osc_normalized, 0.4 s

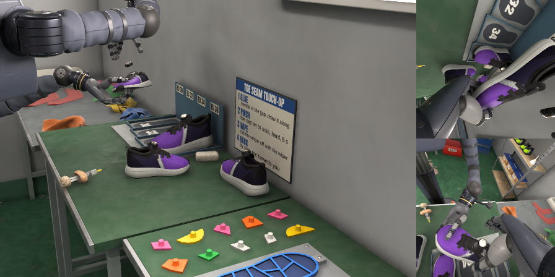R 556 -27 1211, -6 -32 -95, -37 89 -27, 88, tips 15 -5 125, 21 98 126, 4 98 126, -13 99 121, -27 97 106. L 481 -94 1113, 44 -83 35, -8 35 93, 20, tips 15 -29 124, 22 -65 125, 4 -62 125, -11 -57 120, -28 -88 110. Base. Camera -666 -1238 1504, 77 54 -34, 57 -82 0

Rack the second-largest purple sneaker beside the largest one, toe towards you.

[-0.004, 0.042, -0.018, -0.007, 0.003, 0.019, -0.84, 0.000, 0.000, 0.000, 0.000, 0.000, 0.000, 0.000, 0.000, 0.000, 0.000, 0.000, 0.000, 0.000, 0.000, 0.000, 0.000, 0.000, 0.000, 0.000, 0.000, 0.000, 0.90, 0.000, 0.000, 0.000, 0.000, 0.000, 0.000, 0.000, 0.000, 0.000, 0.000, 0.000, 0.000, 0.000, 0.000, 0.000, 0.000, 0.000, 0.000]
